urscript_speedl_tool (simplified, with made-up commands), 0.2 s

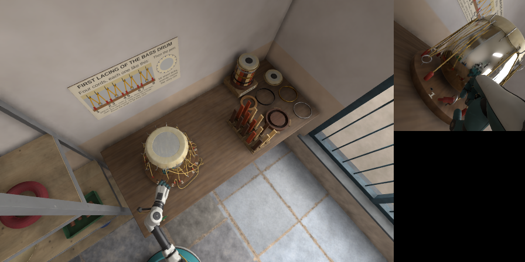R -163 1340 168, 20 87 45, 5 -47 88, 14, tips 17 27 106, 17 67 108, 6 43 74, -10 40 66, -22 39 60. Base. Camera 1405, 3 92 38, 100 -3 0

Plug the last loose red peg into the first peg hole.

speedl(in_tool([0.023, -0.008, -0.001, 0.18, -0.64, -0.19]), a=5)
rq_move(220)
set_thumb([0.000, 0.000, 0.000])
set_index([0.000, 0.000, 0.000])
set_middle([0.000, 0.000, 0.000])
set_ring([0.000, 0.000, 0.000])
set_little([0.000, 0.000, 0.000])
set_base([0.000, 0.000, 0.00])
